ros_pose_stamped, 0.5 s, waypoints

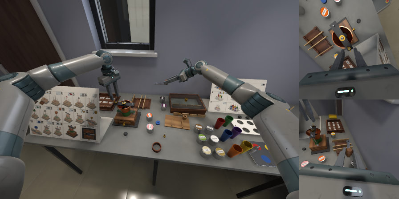R 854 -51 270, 32 75 -57, 92 -39 0, 27. L 673 305 229, 0 0 -100, -90 43 0, 38. Base. Camera 144 10 640, 78 8 -62, 10 -100 0
right_pose: {position: {x: 0.8540, y: -0.0510, z: 0.2698}, orientation: {x: -0.738, y: -0.492, z: -0.385, w: 0.255}}
right_gripper: {position: 0.0269}
left_pose: {position: {x: 0.6725, y: 0.3049, z: 0.2289}, orientation: {x: 0.534, y: -0.846, z: 0.000, w: 0.001}}
left_gripper: {position: 0.0380}
base: {forward: 0.0000, left: 0.0000, turn_left: 0.000}

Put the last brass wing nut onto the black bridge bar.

right_pose: {position: {x: 0.8541, y: -0.0514, z: 0.2702}, orientation: {x: -0.738, y: -0.492, z: -0.385, w: 0.255}}
right_gripper: {position: 0.0002}
left_pose: {position: {x: 0.6087, y: 0.1267, z: 0.2621}, orientation: {x: 0.737, y: -0.676, z: -0.001, w: -0.003}}
base: {forward: 0.0000, left: -0.0001, turn_left: 0.000}
